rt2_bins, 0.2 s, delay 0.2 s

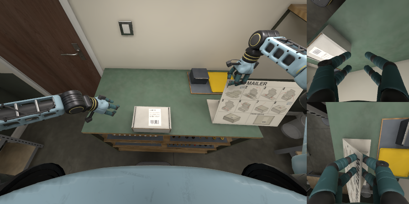R 541 -435 1102, -14 0 -99, 99 -2 -14, 1, tips 18 -9 130, 19 8 132, -19 7 131, -19 -10 131. L 426 222 1034, 40 -30 -87, 60 80 0, 30, tips 19 23 131, 19 -23 131, -19 -23 131, -19 23 131. Base. Head 0 58. Camera 123 0 1572, 53 0 -85, 0 -100 0

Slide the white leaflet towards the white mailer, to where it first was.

0 128 146 128 128 128 128 255 128 128 128 128 128 128 128 128 128 128 128 128 128 128 128 128 128 128 185 128 128 128 128 128 128 128 128 128 128 128 128 128 128 128 128 128
